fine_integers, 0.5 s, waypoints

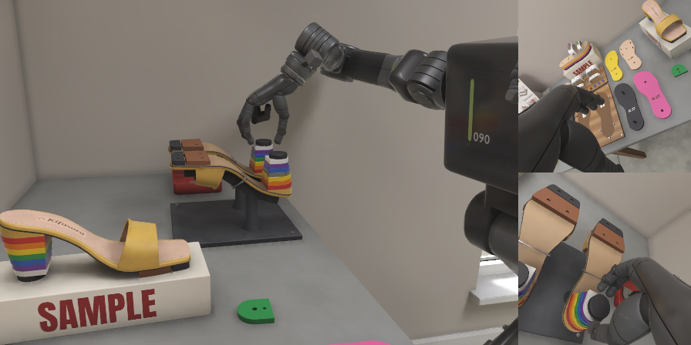R 389 -335 165, 1 -1 -100, 95 -31 1, 43, tips 15 18 124, 24 75 126, 6 76 126, -9 40 60, -22 40 55. L 324 264 316, 0 0 -100, -100 0 0, 96, tips 15 12 123, 21 -106 124, 4 -106 125, -13 -107 122, -28 -104 102. Base. Camera 708 534 343, -32 -91 -27, -94 33 1
38920,-33532,16459,25320,18346,61,4262,1452,1794,12426,2442,7539,12578,621,7574,12554,-945,4000,6033,-2184,3969,5540,32408,26361,31579,22208,-22199,-13,9600,1506,1200,12308,2108,-10566,12423,400,-10620,12530,-1252,-10689,12155,-2813,-10438,10222,0,0,0

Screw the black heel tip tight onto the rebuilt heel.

38998,-33618,16499,13781,28154,234,4324,1448,1723,12441,2368,7570,12577,616,7554,12569,-946,4014,6546,-2090,3865,6004,32422,26381,31572,22217,-22200,-17,9600,1506,1199,12309,2108,-10565,12424,400,-10619,12530,-1252,-10689,12154,-2813,-10437,10222,-4,3,-1
